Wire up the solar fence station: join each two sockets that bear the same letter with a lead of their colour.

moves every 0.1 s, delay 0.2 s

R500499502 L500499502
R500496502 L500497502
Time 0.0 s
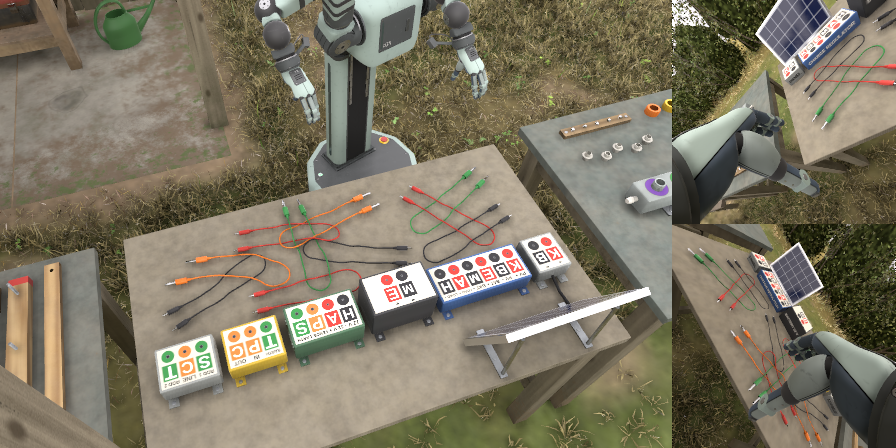C554 R477741517500600500558500419081t513490603i518589604m503590605r489590602e501676579 L592751552500600499440501580080t513510603i518411604m503411605r489410602e592679636

R500490501e500491499 L500491501e500492499
R501482501e500483498 L500482501e500483498
R501476502e500478500 L500476502e500478499
R500474502e499478501 L500474502e499478501
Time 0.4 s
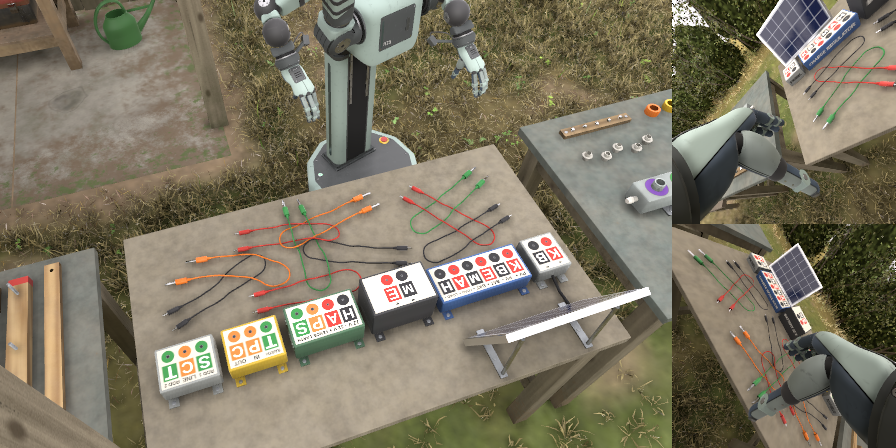C554 R477737517500600500559500419081t513490603i518589604m503590605r489590602e500672580 L592747552500600500440501580080t513510603i518411604m503411605r489410602e592675637

R500474502e499479501 L501474502e499479500
R500478502e500480499 L501478501e500480499
R500479501e500480499 L500480501e500480499
R500481501e500480498 L500482501e500480498
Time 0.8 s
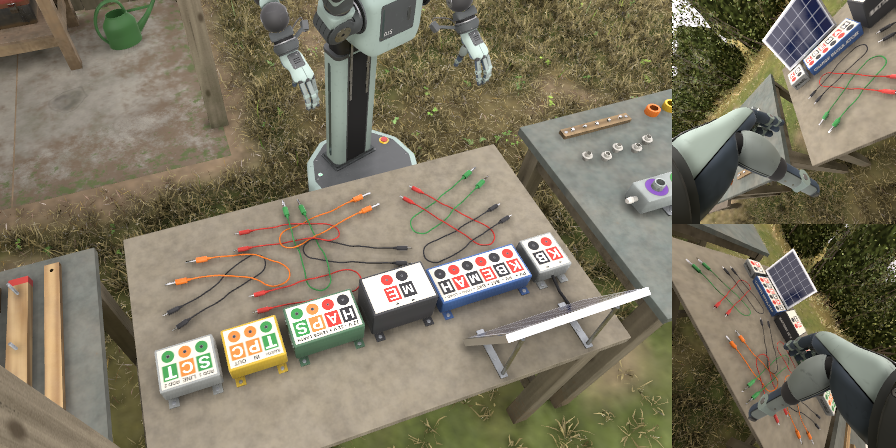C554 R477726517500600500559500419081t513490603i518589604m503590605r489590602e500663580 L592736552500600500440501580080t513510603i518411604m503411605r489410602e592666637

R500486502e501482496 L500486502e501482497
hold
hold
R501499501
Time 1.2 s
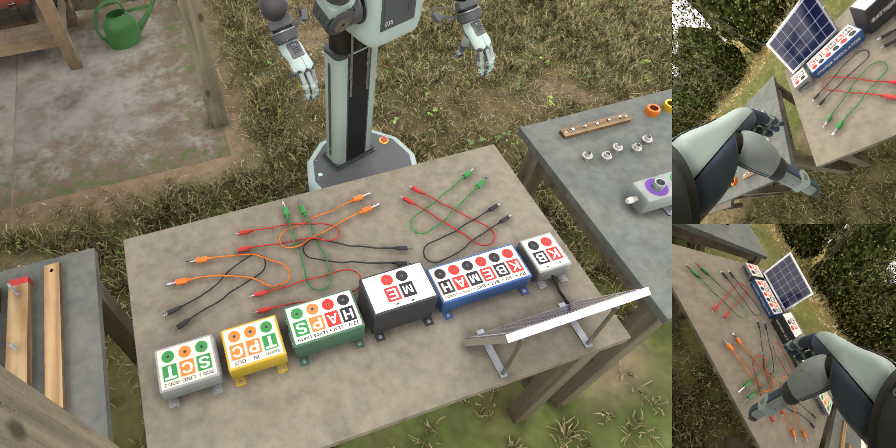C554 R477721517500600500559500419081t513490603i518589604m503590605r489590602e501656579 L592731552500600499440501580080t513510603i518411604m503411605r489410602e592659636

hold
hold
hold
Li499500500m500508500r500503501
Li497500500m500529494r500520500
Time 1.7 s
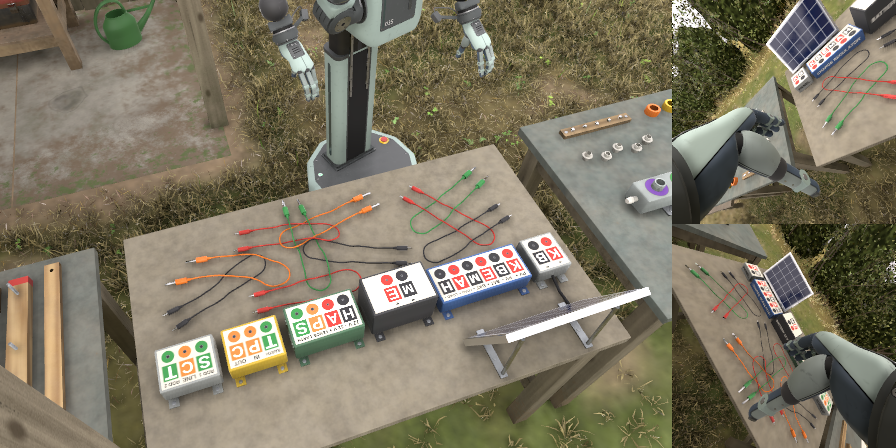C554 R477721517500600500559500419081t513490603i518589604m503590605r489590602e501656579 L592731552500600500440501580080t513510603i518411604m503411605r489410602e592659637

Li496500500m501546476r501549484
Li496500500m502541464r502551462
Lm503523468r502533458
Lr501510472
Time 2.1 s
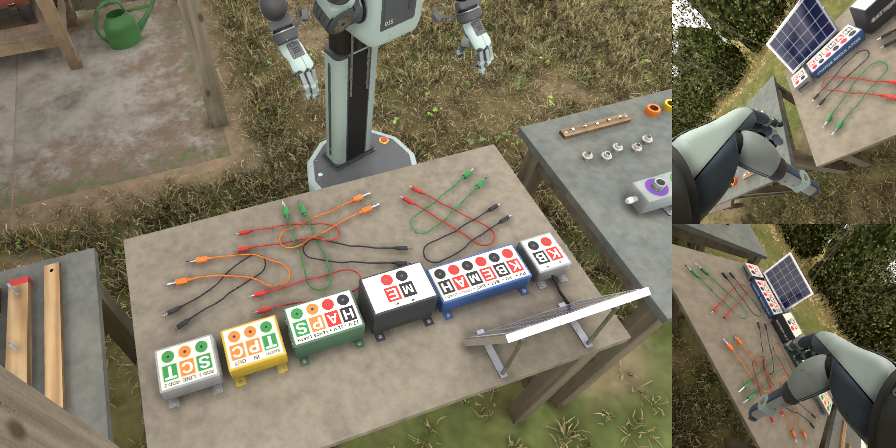C554 R477721517500600500559500419081t513490603i518589604m503590605r489590602e501656579 L592731552500600500440501580064t513510603i514411604m504456583r490457587e592659637

hold
Lm500501495r500500495
Lm500500496r500499496
Ri499500500m500492500r500497501
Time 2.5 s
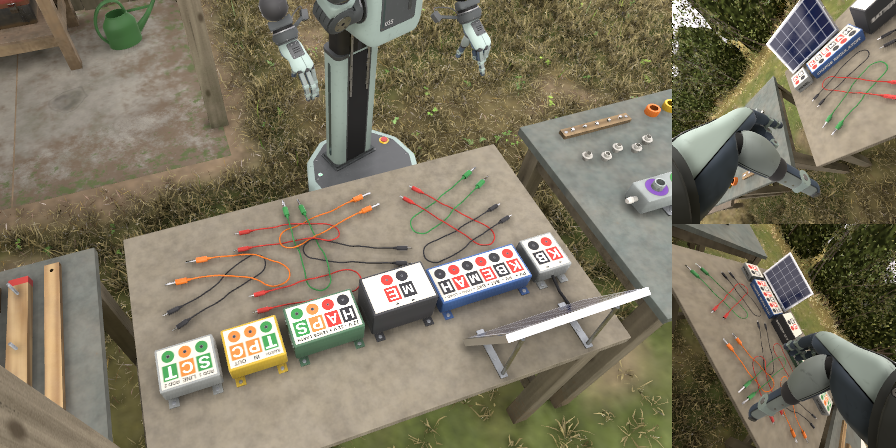C554 R477721517500600500559500419081t513490603i518589604m503590605r489590602e501656579 L592731552500600500440501580059t513511603i513412604m505464565r491467559e592659637

Ri497500500m500471494r500480499
Ri496500500m501454476r501451484
Ri496500500m502458464r502450462
Rm502477468r502468458
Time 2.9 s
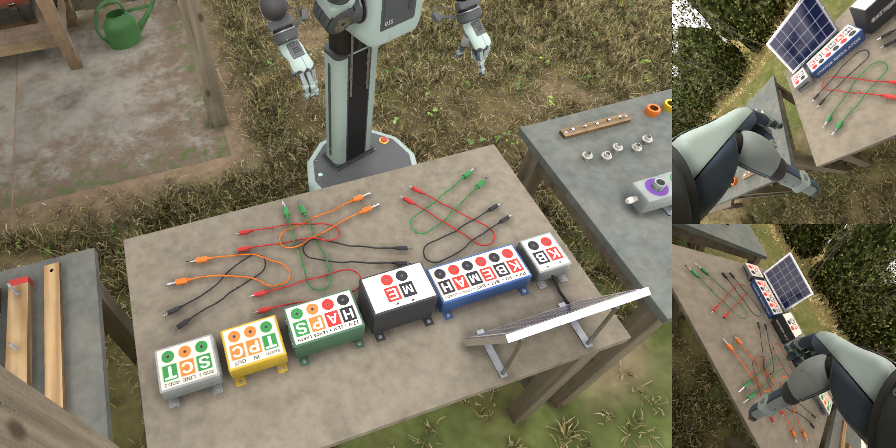C554 R477721517500600500559500419072t513490603i515589604m503559598r489565601e501656579 L592731552500600500440501580060t513511603i513412604m505463563r491466556e592659637

hold
Rm500498493
Rm500499495r500500495
R503502502501500499500t500502501i500493502m500500496r500500496 L503503502499498501500t500498501i500503501
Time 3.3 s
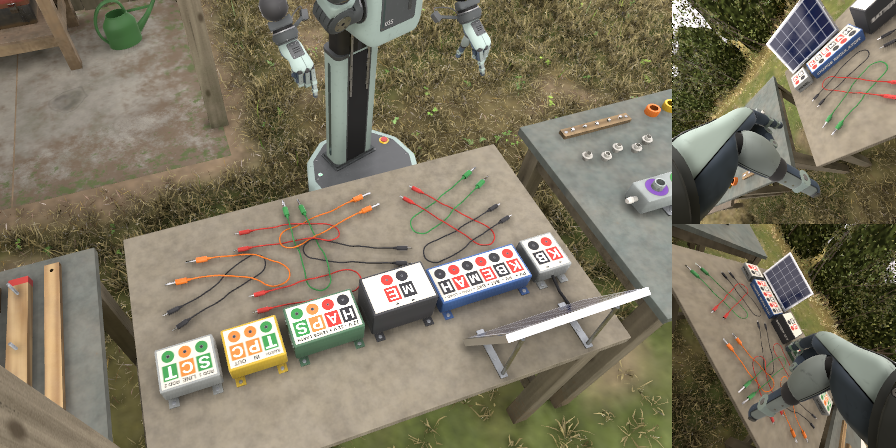C554 R477721517500600500559500419061t513489603i513589604m505537566r491533559e501656579 L592731552500600500440501580060t513511603i513412604m505463563r491466556e592659637

R512512505504501494500t500506501i500490501 L512512505496494505500t500494501i500506501
R521521507507503490500t500509501i500488501 L521520508493490509500t500491501i500509501
R527525508509504487500t500511501i500489500 L526525509491488510500t500489501i500510500
R528527509509504486500t500509501i500490500e490502492 L527526509490487510500t500491501i500506499
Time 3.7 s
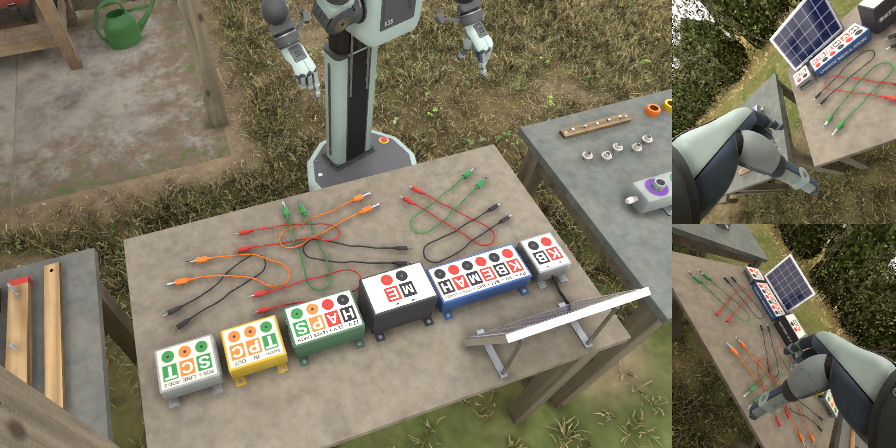C554 R482726518508600505557500418051t513494604i513578605m505537562r491533555e501656578 L596736553494600494434500575051t513506604i513420607m505463563r491466556e598660637

R527528510509503486500t500506499i500489500e486502493 L525525509490487509500t500494499
R526527510509503486500t500505499i500489500 L523524510490487508500t500495499i500504499
R526527509509504486500t500507499i500489500 L523525510489487508500t500493499i500507499
R525526508508503487500t500509500i500495500 L524526509489487508500t500491500i500510500
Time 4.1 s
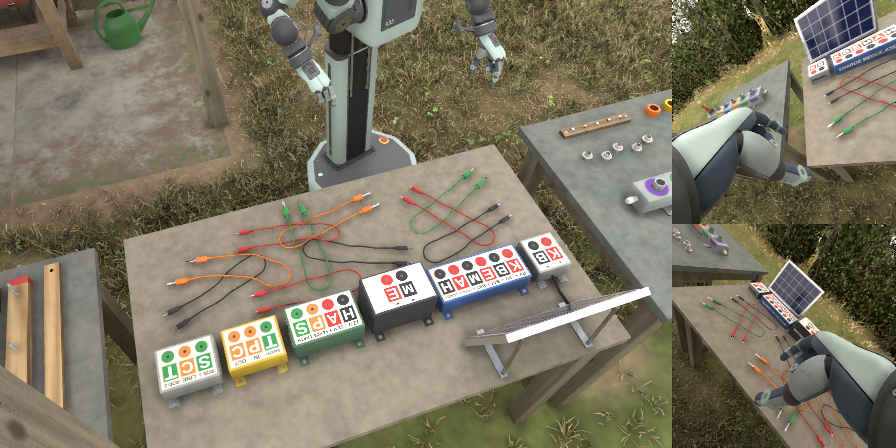C554 R494738522529594518553500415034t513504605i513565605m505537562r491533555e496658574 L607747556483596477421501561037t513496605i513427606m505463563r491466556e610664638

R522522508506503488500t500510500i500496500 L524526509489488507500t500490500i500510500
R517517507505502491500t500510500 L524525509488488506500t500490500i500505500
R509508505503501495500t500505499i500492498 L523525510488487506500t500491500i500505500
Rt500500499i500499500 L523525510488487506500t500495499i501509499
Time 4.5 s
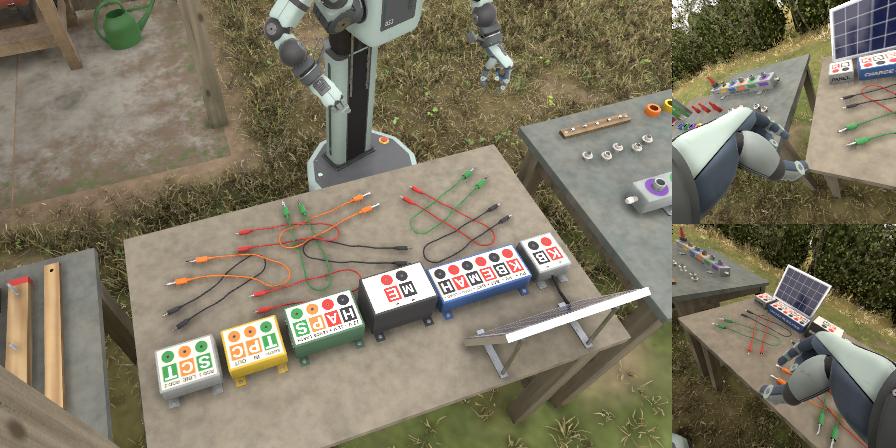C554 R504748525546585526549500413020t513515605i513559606m505536562r491533555e492662567 L617758558479588458411500545021t513485605i513438605m505463563r491466556e621670638

Rt500501500 L524526510487487505500t500501500i499500500
Rt500504500i500498500 L523525509487487504500t499499500i499500500
Rt501520496i502482494m500500498r500501498 L521523508488488503500t500487497i501512497m500500499r500500499
Rt500501500i500501500m500500501r500501500 L517519507491490502500t500499500i500500501
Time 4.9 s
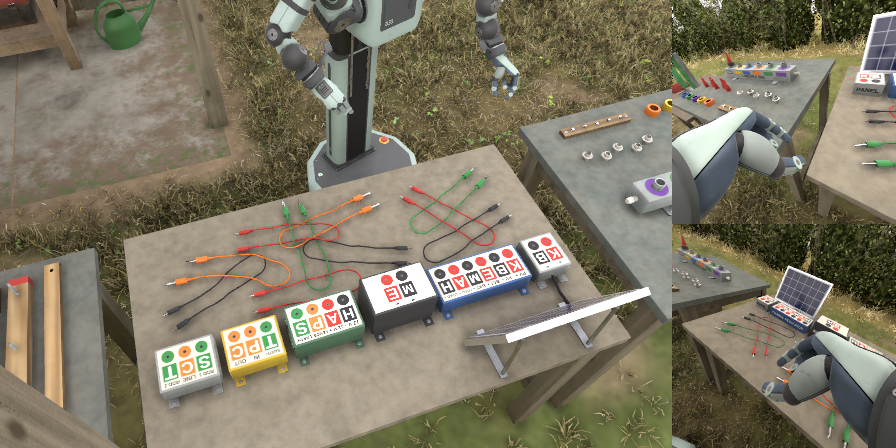C554 R505748525547584527549500413016t513518604i513557605m505536562r491533555e491662567 L628769561482577438404500527016t513481605i513442605m505463562r491466556e629679635

Rt499498501m500500501r500500501 L509510505495495501500t500501500i500498500m499500500r501500500
Rt499493502 L502502502m500500501r500500501
hold
L500499501i500499500
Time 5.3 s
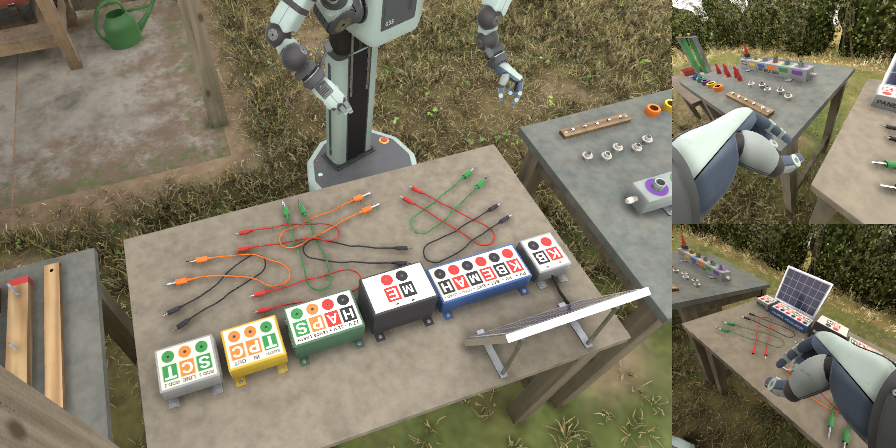C554 R505748525547584527549500413012t512522604i513556605m505536563r491534556e491662567 L632774562486571430402500519012t513478604i513443605m505463562r492466555e632684632

R500500501
hold
hold
hold
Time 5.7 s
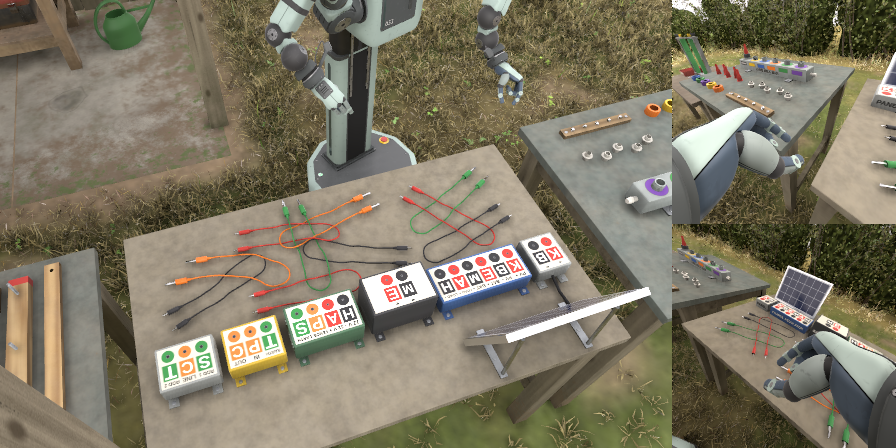C554 R505748525547584527549500413013t512521605i513558605m505536563r491534556e491662566 L633774562486571431402500519013t512479604i513443605m506463563r491466556e632684632

R500499502 L499499502
hold
R500498502 L500499502
hold
R500499502
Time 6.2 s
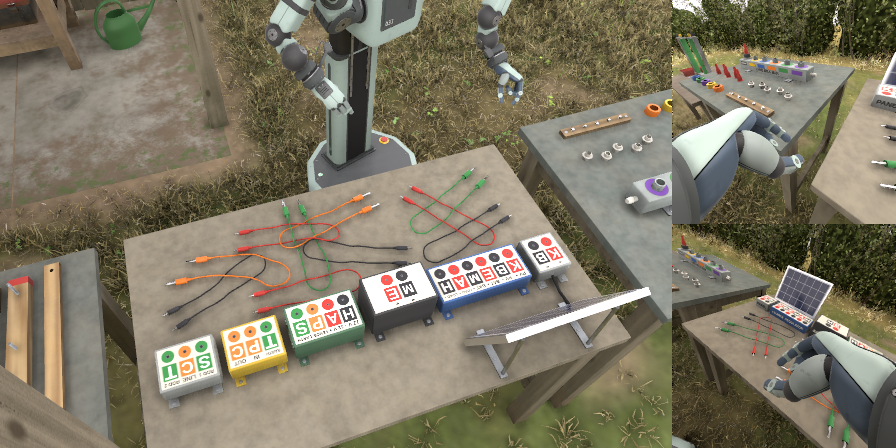C554 R505748525547584527549500413013t512521605i513558605m505536563r491534556e491662567 L632774562486571431402500519013t512479604i513443605m506463563r491466556e632684633

hold
B502496496
B505488485
B509476472
B513465459
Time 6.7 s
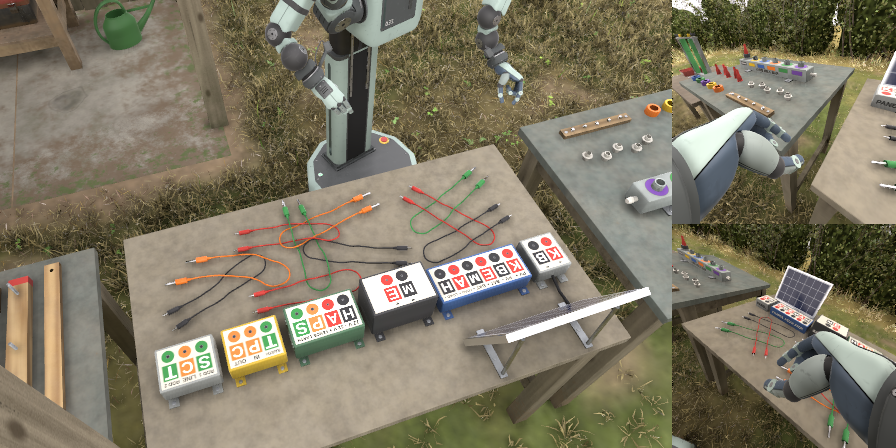C554 R504748525547584526548500412013t512521605i513558605m505536563r491534556e489662565 L632774561486571431402500520013t512479604i513443605m506463563r491466556e631684629

B516455448
B518448440
B520443434
B521440430
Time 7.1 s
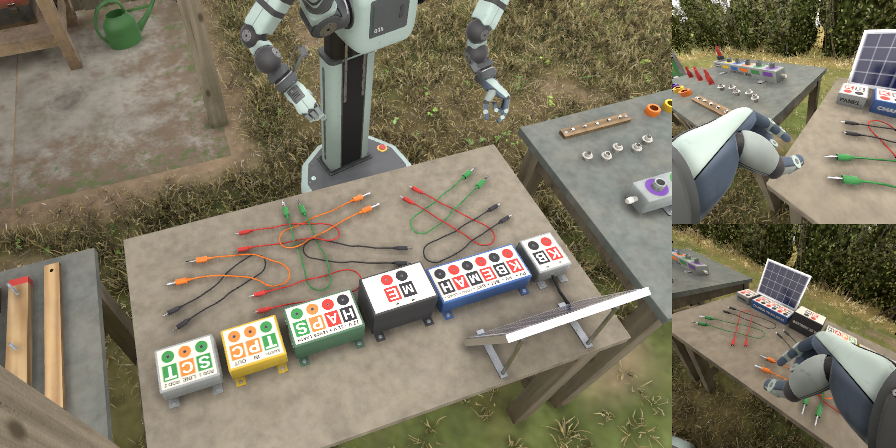C554 R478748515550584520536500407013t512521605i513558605m505536563r491534556e465662556 L609774534477571433405500533013t512479604i513443605m506463563r491466556e615684598

B521440430
B520441431
B518446436
B517452443
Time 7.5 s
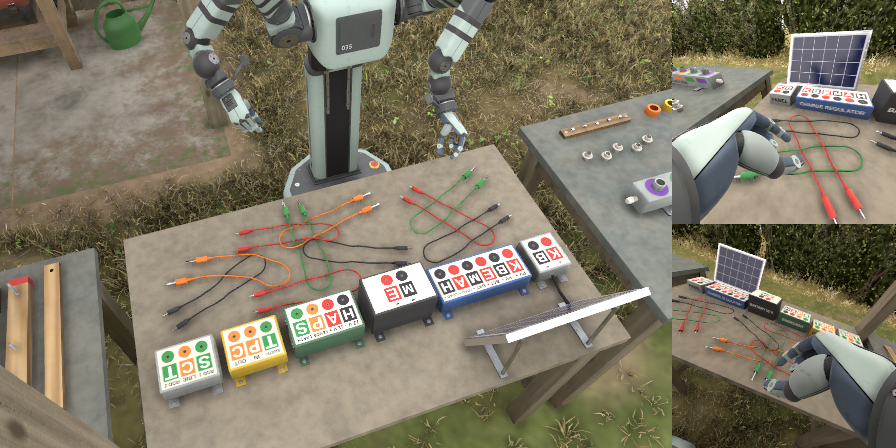C554 R434748506553584509516500401014t512521605i513558605m505536563r491534556e431662550 L566774498464571440414500551013t512479604i513443605m506463563r491466556e586684560

B514460453
B511470465
B507482478
B504493490
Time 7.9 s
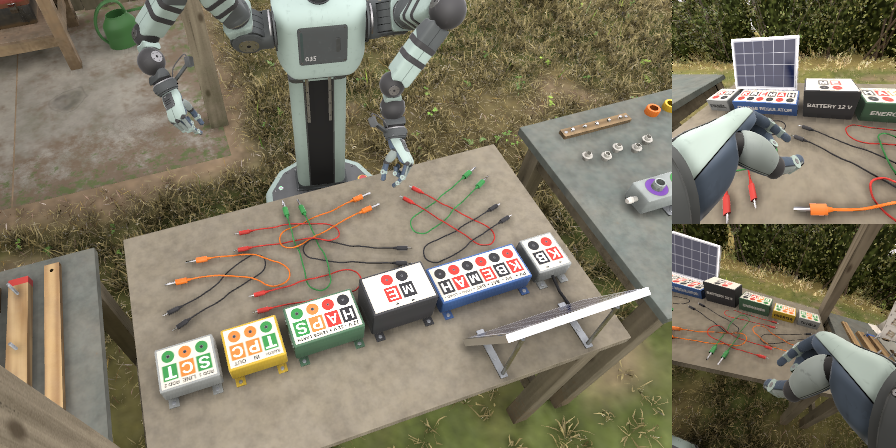C554 R399749507554584500500500400014t512521605i513558605m505536563r491534556e406662550 L528774477455571446424500565013t512479604i513443605m506463563r491466556e561684537

B506496492
B514491482
B524482468
B533474454
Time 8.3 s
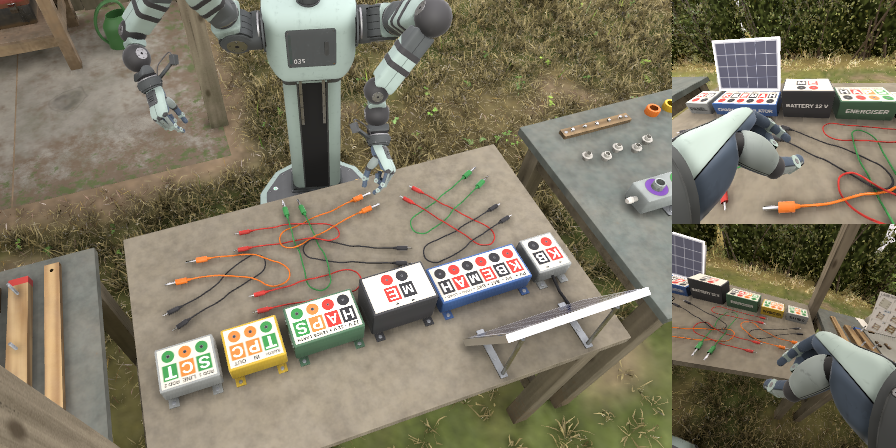C554 R393747508554584498496500400014t512521605i513558605m505536563r491534556e401662549 L521773473452570448426500567013t512479604i513443605m506463563r491466556e556684530

B540467444
B545463436
B548460431
B549459429
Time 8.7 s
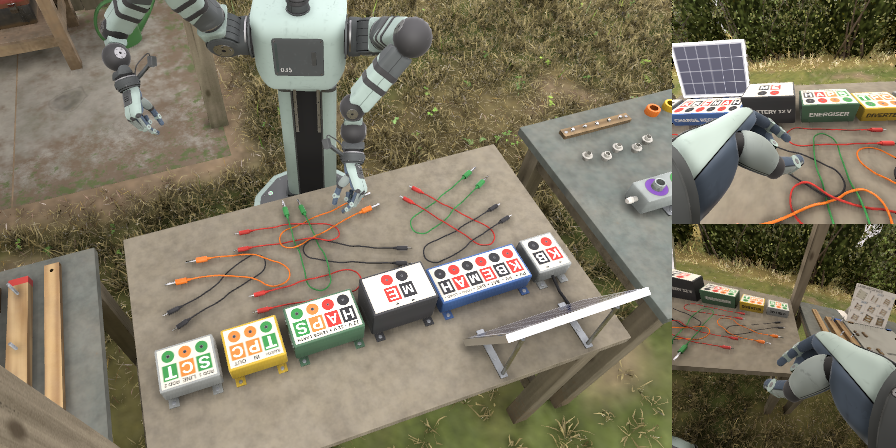C554 R368748504553584490482500402014t512521605i513558605m505536563r491534556e381662545 L490774452445571456437500578013t512479604i513443605m506463563r491466556e530684501

L501498503 B549459430
B547461433
B543465439
B537470447
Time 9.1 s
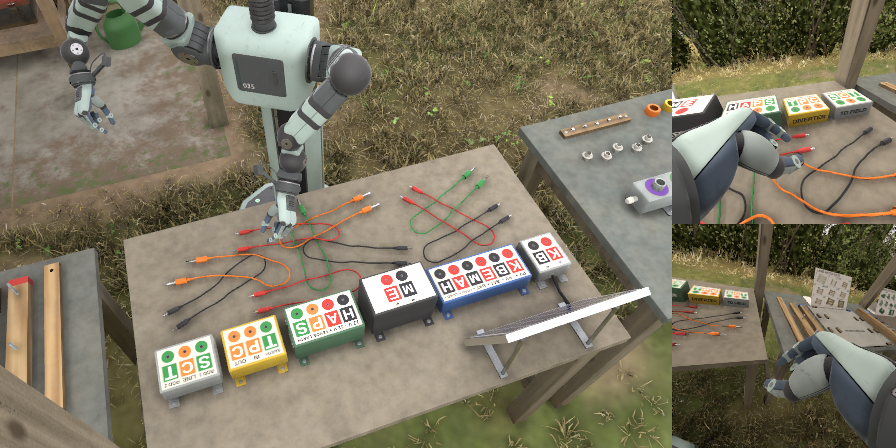C554 R334748508550584479462500408014t512521605i513558605m505536563r491534556e355662545 L441774431437571468454500589013t512479604i513443605m506463563r491466556e492684471

B530476457
B521484470
B511492484
hold
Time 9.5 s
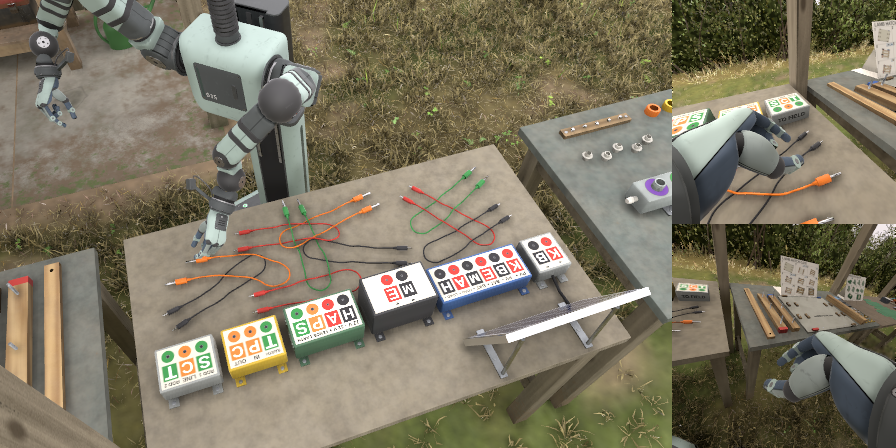C554 R309749515547584472448500414014t512521605i513558605m505536563r491534556e339662548 L404774422433571478468500595013t512479604i513443605m506463563r491466556e464684456

hold
hold
hold
hold
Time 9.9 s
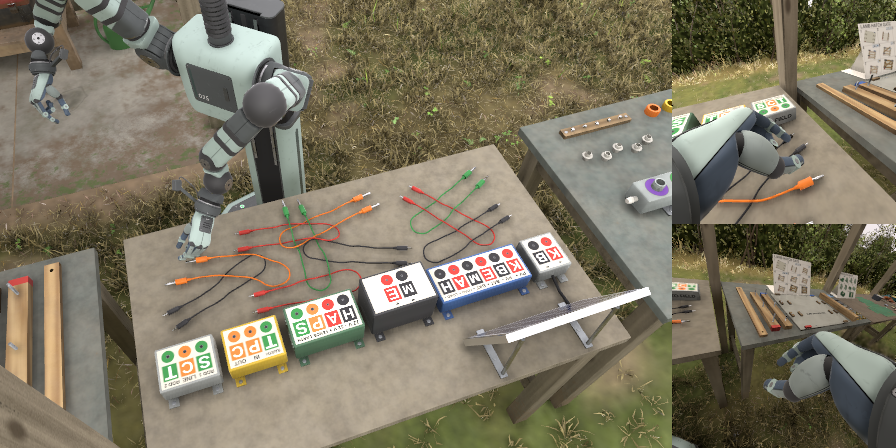C554 R308748516545584471447500415014t512521605i513558605m505536563r491534556e338662548 L402773422432571479470500595013t512479604i513443605m506463563r491466556e463684456

hold
hold
hold
L503516503
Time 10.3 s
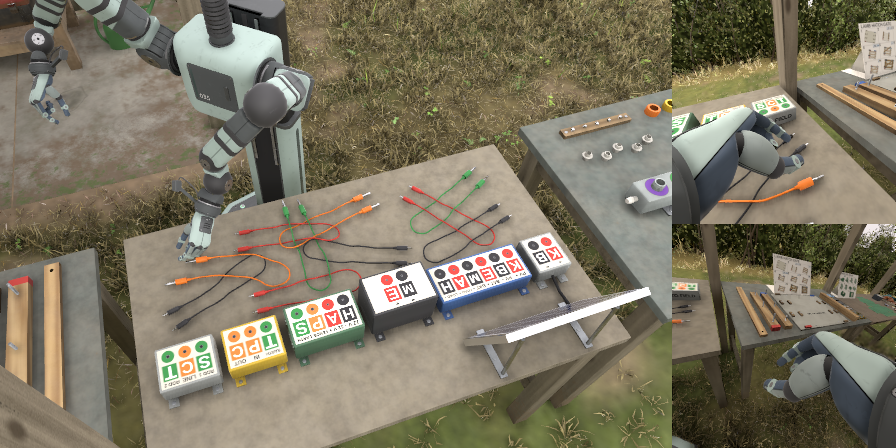C554 R307748516546584471447500415014t512521605i513558605m505536563r491534556e337662548 L401774422433571479470500595013t512479604i513443605m506463563r491466556e463684456

L503534503500501500500
L501544503500502500500
L500544502
L499538502499501500500
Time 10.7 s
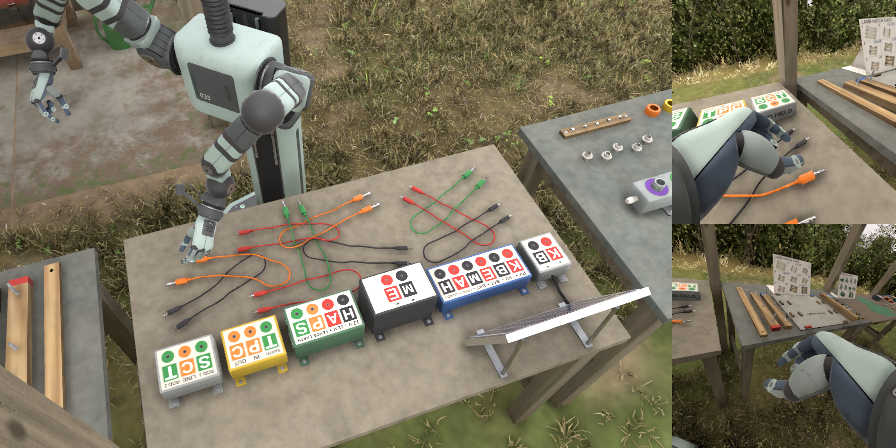C554 R308748516546584471447500415014t512521605i513558605m505536563r491534556e337662548 L401783423433571480471500596013t512479604i513443605m506463563r491466556e459693451

L499529501
L500515501
L501505501
hold
